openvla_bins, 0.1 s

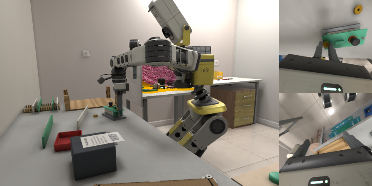R -30 -111 1295, 2 99 17, 0 17 -99, 110. L -94 67 921, 2 99 17, -22 -16 96, 20. Base. Camera 1022, -2 -99 -17

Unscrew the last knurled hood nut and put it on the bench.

128 128 128 128 128 128 255 128 128 129 127 96 123 0 128 128 128
